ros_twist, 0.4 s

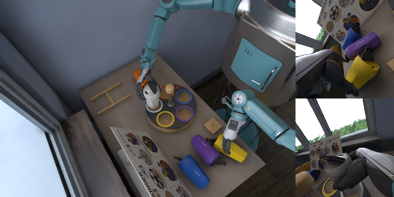R 522 -232 169, 1 88 -47, 100 -1 -1, 74, tips 14 3 125, 21 91 126, 4 92 125. L 357 169 105, -10 28 -95, -94 -35 0, 92, tips 15 7 124, 22 -100 125, 4 -100 125. Base. Camera 768 298 1015, -21 -51 -83, -83 54 -12

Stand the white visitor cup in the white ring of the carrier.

right_twist: {linear: {x: -0.001, y: 0.003, z: -0.068}, angular: {x: 0.04, y: 0.01, z: 0.00}}
right_gripper: {position: 0.059}
right_thumb: {thumb_x: 0.000, thumb_y: 0.000, thumb_z: 0.000}
right_index: {index_x: 0.000, index_y: 0.000, index_z: 0.000}
right_middle: {middle_x: 0.000, middle_y: 0.000, middle_z: 0.000}
left_twist: {linear: {x: 0.000, y: 0.000, z: 0.000}, angular: {x: 0.00, y: 0.00, z: 0.00}}
left_gripper: {position: 0.092}
left_thumb: {thumb_x: 0.000, thumb_y: 0.000, thumb_z: 0.000}
left_index: {index_x: 0.000, index_y: 0.000, index_z: 0.000}
left_middle: {middle_x: 0.000, middle_y: 0.000, middle_z: 0.000}
cmd_vel: {linear: {x: 0.000, y: 0.000}, angular: {z: 0.000}}
